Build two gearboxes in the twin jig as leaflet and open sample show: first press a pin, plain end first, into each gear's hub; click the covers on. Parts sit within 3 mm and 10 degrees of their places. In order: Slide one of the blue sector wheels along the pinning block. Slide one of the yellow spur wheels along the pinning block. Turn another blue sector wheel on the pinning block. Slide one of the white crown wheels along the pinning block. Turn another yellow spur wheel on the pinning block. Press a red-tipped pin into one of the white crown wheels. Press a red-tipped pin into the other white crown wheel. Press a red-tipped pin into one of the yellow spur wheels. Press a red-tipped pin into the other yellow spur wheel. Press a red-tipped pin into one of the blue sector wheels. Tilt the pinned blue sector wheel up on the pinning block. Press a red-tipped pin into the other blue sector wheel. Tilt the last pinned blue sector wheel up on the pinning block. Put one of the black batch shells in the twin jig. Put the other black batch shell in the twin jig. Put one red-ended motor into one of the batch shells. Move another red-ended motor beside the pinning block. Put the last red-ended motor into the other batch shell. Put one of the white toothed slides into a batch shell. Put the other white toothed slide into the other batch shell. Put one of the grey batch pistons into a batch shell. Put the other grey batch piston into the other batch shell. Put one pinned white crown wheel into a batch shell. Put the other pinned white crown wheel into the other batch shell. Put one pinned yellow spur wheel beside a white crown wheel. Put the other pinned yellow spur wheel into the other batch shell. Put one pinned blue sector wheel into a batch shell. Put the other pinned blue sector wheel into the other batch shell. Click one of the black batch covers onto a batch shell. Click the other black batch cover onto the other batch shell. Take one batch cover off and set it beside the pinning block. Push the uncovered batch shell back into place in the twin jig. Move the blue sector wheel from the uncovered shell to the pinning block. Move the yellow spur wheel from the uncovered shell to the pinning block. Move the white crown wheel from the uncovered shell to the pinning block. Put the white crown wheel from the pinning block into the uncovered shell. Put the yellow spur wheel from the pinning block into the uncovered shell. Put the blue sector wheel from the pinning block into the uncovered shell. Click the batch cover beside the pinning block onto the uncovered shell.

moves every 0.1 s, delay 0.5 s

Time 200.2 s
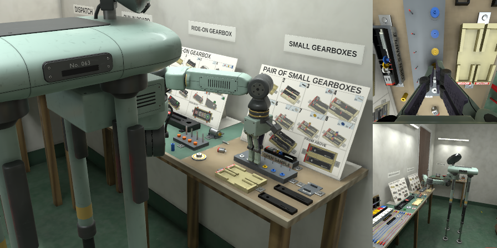C522 R556648541500600500424500435004e470588569

hold
hold
hold
hold
R499489503
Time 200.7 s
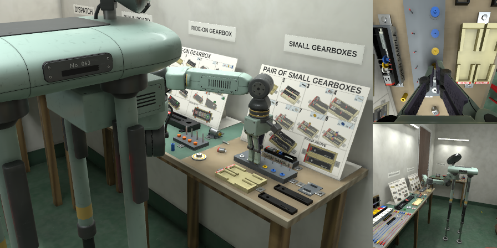C522 R556648541499600499424499435007e470588569

R498479509500500500503
R494476523
R489480537500500500497
R487487545
R487494543
